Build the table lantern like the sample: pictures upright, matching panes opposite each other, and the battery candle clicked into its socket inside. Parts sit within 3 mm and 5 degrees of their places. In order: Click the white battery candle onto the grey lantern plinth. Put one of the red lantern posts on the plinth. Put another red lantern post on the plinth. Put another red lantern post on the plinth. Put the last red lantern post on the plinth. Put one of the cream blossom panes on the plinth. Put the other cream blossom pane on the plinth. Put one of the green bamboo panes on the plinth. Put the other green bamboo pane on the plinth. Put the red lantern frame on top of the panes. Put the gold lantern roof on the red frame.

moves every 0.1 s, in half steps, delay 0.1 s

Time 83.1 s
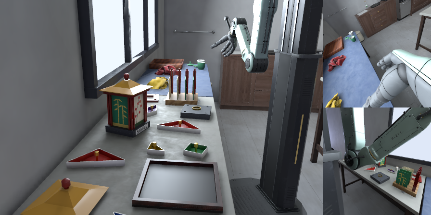C518 R594553746433563539568531566115t519487648i527625649m505626650r484626645e621558629

hold
E510493
E536477
E569456
E597438
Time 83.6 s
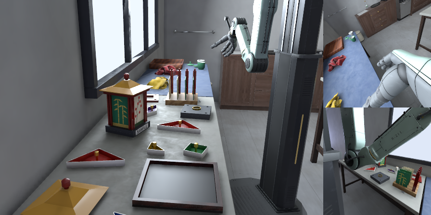C518 R594553746433563539568531566115t519487648i527625649m505626650r484626645e621558629

E610430
E604434
E580449
hold
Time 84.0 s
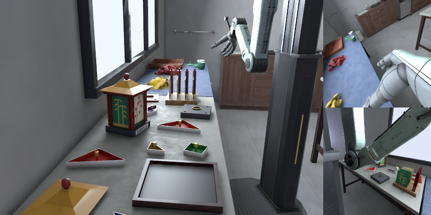C518 R594553746433563539568531566115t519487648i527625649m505626650r484626645e621558629

hold
hold
hold
hold
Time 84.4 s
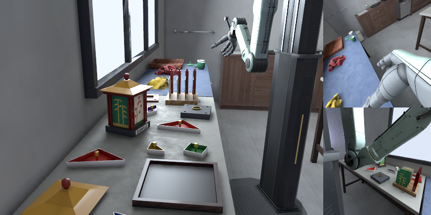C518 R594553746433563539568531566115t519487648i527625649m505626650r484626645e621558629

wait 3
Ri501500500r500494501
Ri502500500m501500500r500468498
Ri503500500m502500500r501430472
Rm503500500r503433442
Rr507465443
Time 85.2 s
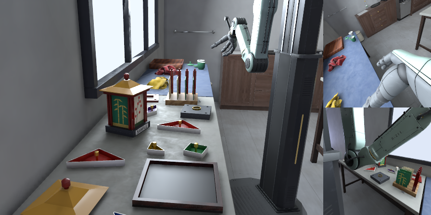C518 R594553746433563539568531566115t519487648i530625649m507626650r480567630e621558629

Rr503492467
Rr499500489
Rr500500495
R493502495500496498500t500503501i500495501m500497500
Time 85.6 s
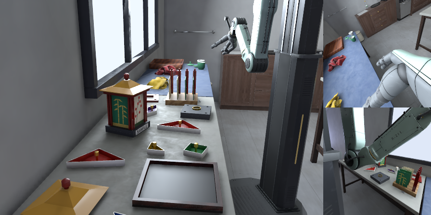C518 R594553746433563539568531566115t519487647i530625649m508626650r487548582e621558629

R476506483502490496500t500506501i500491501m500494500r500500498
R458510468507482493500t500509501i500489500m500491500
R443512456509474489500t500510500i500490500m500490500
R432516449510468487500t500510500i500491500m500489500
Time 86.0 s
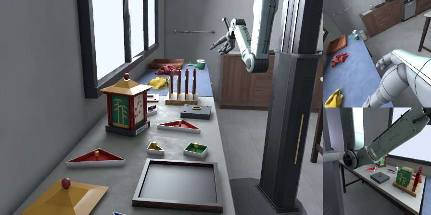C518 R589555742432564536564527572105t520493649i530615650m508620650r487549580e622558625

R428518446510466487500t500510500i500490500m500489500
R428518448509466489500t500510500i500489500m500489500
R426518448509466489500t500511500i500489500m500490500
R426518446510466487500t500511500i500490500m500490500
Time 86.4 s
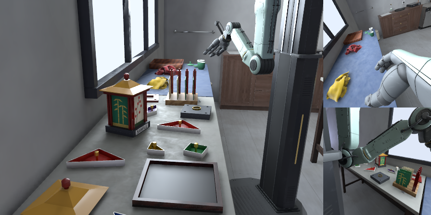C518 R571559728432570522543514589075t520508649i530600650m508604650r487549580e625558614

R426516446512466487500t500510500i500495500m500490500
R426516446509468489500t500503500i500496500m500495500
R426516446509468489500t500502500m500496500
R426514446510466487500t500499500i500499500m500499500
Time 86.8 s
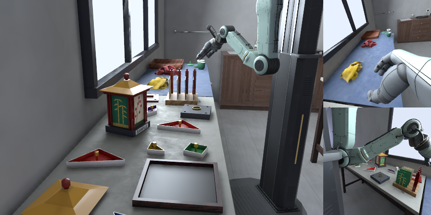C518 R555563716435575511521503598056t520517649i530592650m508594650r487549580e629557611

R424514448510466487500t501513498i500494499m500493498r500500498
R424514448509466489500t500502500i501500500m500499500r500499500
R424514446509466489500t499500500r500500501
R424512446510466487500t499496501i500503500r500500501
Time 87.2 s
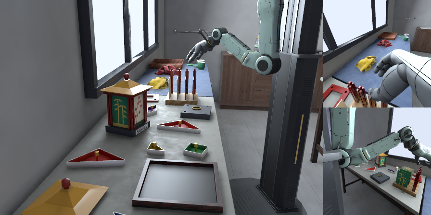C518 R538567703441581502495494600048t520523648i531590650m508590649r487548579e630558614

R424510446510466487500
R422512446507466489500
R422514446507466489500
R424516448510466487500
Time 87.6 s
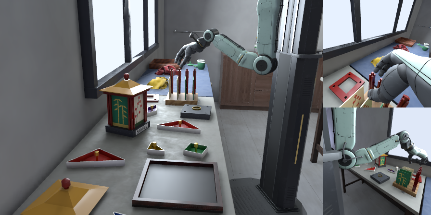C518 R524569692449586495472489595052t519520649i531592650m508591650r487548580e628558618

R424518446510466487500
R424520446510468487500
R426524448510468487500
R426526448510466487500
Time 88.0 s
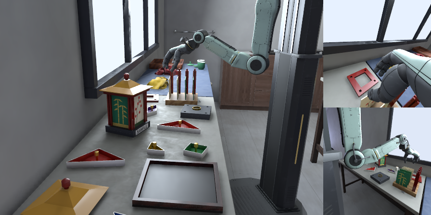C518 R505575678462592491445485582052t519520649i531592650m508591650r487548580e618558625

R426528448507466489500
R426532448508466487500
R426534448510468487500
R428536448510468487500
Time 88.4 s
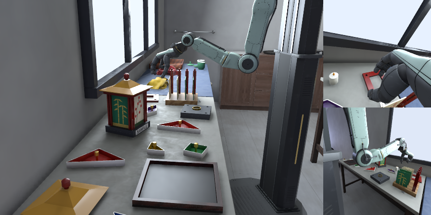C518 R492581667473596490426487566052t519520649i531592650m508591650r487548580e609557628

R428538448510466487500
R428538448509466489500
R430538449509468489500
R430540449510468487500
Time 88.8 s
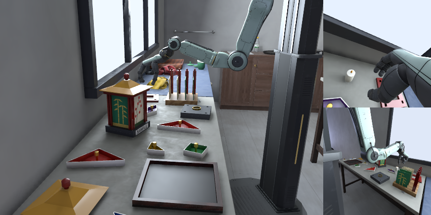C518 R474591654487599493409491541052t519520649i531592650m508591650r487548580e591553630

R430538449510468487500
R435536453507470489500
R446528463505476493500
R463518475505484495500
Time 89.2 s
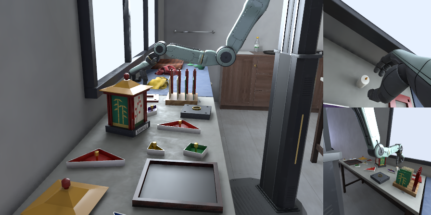C518 R460599643498600498402498518052t519520649i531592650m508591650r487548580e576547630

R483508488502492498500
hold
hold
hold
